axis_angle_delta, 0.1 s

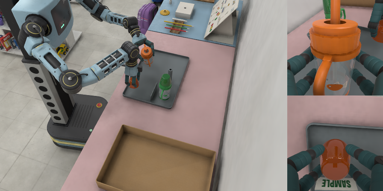R 503 -163 77, 2 2 -100, 11 99 3, 30, tips 19 -23 130, 19 23 130, -19 25 130, -19 -24 130. L 553 0 122, 55 -71 -45, -84 -49 -25, 51, tips 19 33 131, 19 -34 131, -19 -33 131, -19 32 131. Base. Camera 707 -1052 1060, -11 63 -77, 99 15 -1

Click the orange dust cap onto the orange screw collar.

right position: 1.2 2.7 5.6; rotation: 0.24 -0.20 0.95 18.6; gripper: 1.5; thumb: 0.0 1.1 -0.2; index: 0.0 -1.8 -0.5; middle: 0.0 -1.9 -0.5; ring: 0.0 1.8 -0.5
left position: 0.0 0.0 0.0; gripper: 3.6; thumb: 0.0 -2.9 -0.8; index: 0.0 4.7 -2.2; middle: 0.0 4.6 -2.2; ring: 0.0 -4.4 -2.1
base: 0.0 0.0 0.0
